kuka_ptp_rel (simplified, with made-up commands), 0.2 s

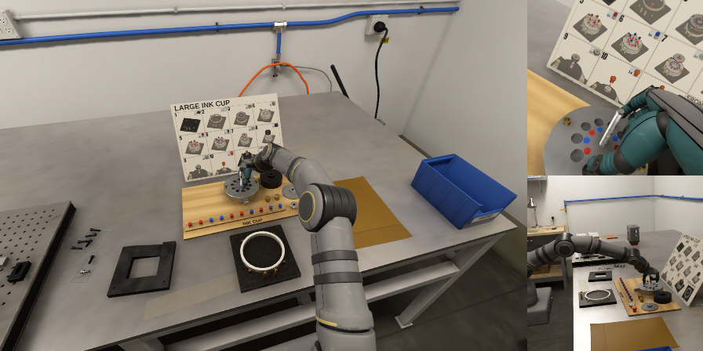R joints 18 57 23 58 12 33 -12, 695 31 64, 0 40 -91, 100 1 0, 36, tips 13 6 105, 13 72 105, 6 36 62. Torso joints 579. Base. Camera 22 136 660, 73 -21 -65, -27 -96 0

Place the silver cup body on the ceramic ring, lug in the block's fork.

PTP_REL {A1 -0.05, A2 0.16, A3 -0.03, A4 -0.23, A5 -0.01, A6 0.07, A7 0.00}
GRIP(36.2)
